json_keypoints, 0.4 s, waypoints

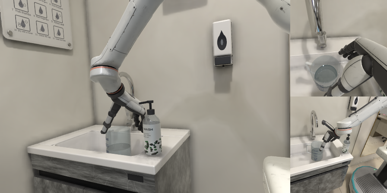R 669 -295 177, 43 -17 -89, -47 -88 -5, 136, tips 21 -15 175, 30 148 177, 5 148 178, -18 149 173, -40 145 147. Camera 225 355 350, 45 -89 -6, -89 -45 -6
{"arm": {"points": [617.6, -274.7, 283.3, 705.5, -226.3, 181.1, 632.6, -364.3, 172.6], "thumb": [20.9, -14.7, 175.5], "index": [30.3, 147.9, 177.2], "middle": [5.4, 148.0, 177.8], "ring": [-17.9, 148.9, 172.7], "little": [-39.6, 144.7, 147.2]}}

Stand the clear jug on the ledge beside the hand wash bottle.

{"arm": {"points": [624.4, -277.8, 277.4, 712.5, -229.2, 175.4, 639.8, -367.3, 166.6], "thumb": [21.2, -14.1, 175.5], "index": [30.2, 147.9, 177.3], "middle": [5.5, 148.2, 177.8], "ring": [-17.8, 149.2, 172.5], "little": [-39.9, 146.8, 146.5]}}
